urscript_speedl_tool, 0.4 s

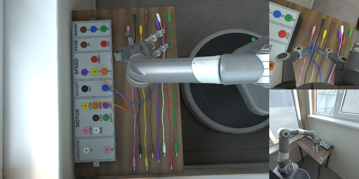R -19 1318 322, -9 86 50, 96 -7 28, 15, tips 0 -21 158, 30 125 157, 0 18 160, -30 123 158. Base. Camera 1373, -1 99 12, 100 1 0

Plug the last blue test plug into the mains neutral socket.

speedl(in_tool([-0.037, -0.004, 0.070, -0.08, 0.16, -0.03]), a=5)
rq_move(229)
set_thumb([0.000, 0.000, 0.000])
set_index([0.000, 0.000, 0.000])
set_middle([0.000, 0.000, 0.000])
set_ring([0.000, 0.000, 0.000])
set_base([0.000, 0.000, 0.000])
